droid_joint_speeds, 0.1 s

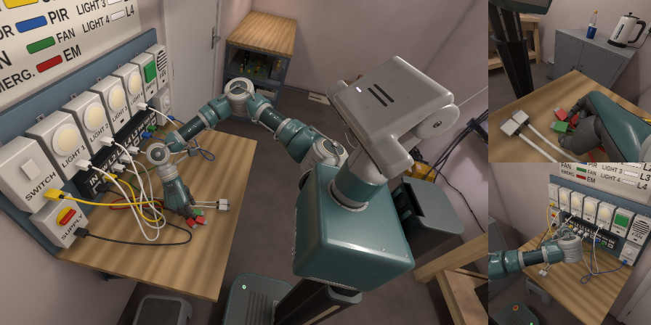R joints 95 40 -119 91 -41 74 108, 408 -107 41, -40 -17 -90, -39 92 0, 20, tips 15 23 125, 15 71 125, 7 44 75, -10 40 66, -21 39 59. Torso joints 696. Base. Camera 253 312 738, 3 -71 -71, -97 -19 15

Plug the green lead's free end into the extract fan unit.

[-0.07, -0.04, -0.01, -0.09, -0.01, -0.01, -0.06, 0.79, 0.000, 0.000, 0.000, 0.000, 0.000, 0.000, 0.000, 0.000, 0.000, 0.000, 0.000, 0.000, 0.000, 0.000, 0.000, 0.000, 0.000, 0.000, 0.00]
